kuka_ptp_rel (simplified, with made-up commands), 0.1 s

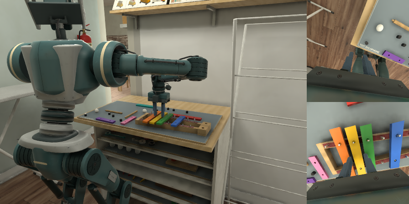R joints 75 78 -93 127 -103 78 60, 334 -315 69, 0 0 -100, -17 -98 0, 35. L joints 72 59 -78 135 -98 94 -106, 318 202 129, 0 0 -100, 0 -100 0, 28. Torso joints 353. Base. Camera -698 -621 460, 91 30 -29, 30 -95 -2

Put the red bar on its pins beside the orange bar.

R: PTP_REL {A1 2.37, A2 0.09, A3 -0.84, A4 -1.27, A5 1.55, A6 0.67, A7 -5.73}
R: GRIP(39.1)
